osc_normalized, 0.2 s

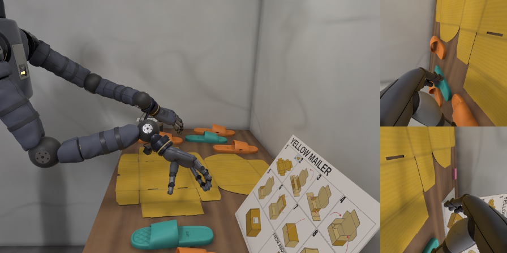R 644 -338 73, 7 -67 -74, 99 16 -5, 96, tips 15 -12 123, 21 106 124, 4 106 125, -13 107 122, -28 104 102. L 661 198 100, 14 66 -74, -96 27 5, 96, tips 15 12 123, 21 -106 124, 4 -106 125, -13 -107 122, -28 -104 102. Base. Camera 437 -1201 529, 22 94 -28, 98 -22 4

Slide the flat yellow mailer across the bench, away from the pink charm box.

[0.000, 0.000, 0.000, 0.000, 0.000, 0.000, -1.00, 0.000, 0.000, 0.000, 0.000, 0.000, 0.000, 0.000, 0.000, 0.000, 0.000, 0.000, 0.000, 0.000, 0.000, 0.000, 0.057, -0.003, -0.130, 0.000, 0.000, 0.000, -1.00, 0.000, 0.000, 0.000, 0.000, 0.000, 0.000, 0.000, 0.000, 0.000, 0.000, 0.000, 0.000, 0.000, 0.000, 0.000, 0.000, 0.000, 0.000]
